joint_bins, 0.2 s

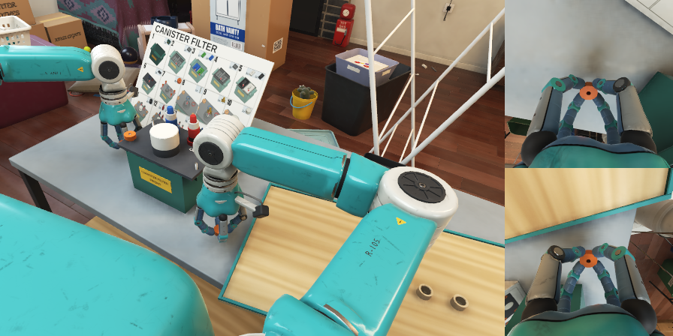R joints 85 43 -69 116 89 -92 -32, 386 -98 46, 0 0 -100, -53 85 0, 20, tips 0 -16 122, 16 0 122, 0 17 123, -17 0 122. L joints 89 55 -80 82 -84 84 9, 552 254 43, -1 1 -100, 80 -59 -1, 20, tips 0 16 122, 17 0 122, 0 -17 122, -16 0 122. Torso joints 309. Base. Camera -12 -280 566, 74 23 -63, 35 -94 6

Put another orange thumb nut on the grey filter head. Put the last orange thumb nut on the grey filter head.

141 132 141 126 147 117 59 10 128 128 128 128 128 128 128 128 128 128 128 128 141 132 131 126 138 141 210 10 128 128 128 128 128 128 128 128 128 128 128 128 128 128 128 128
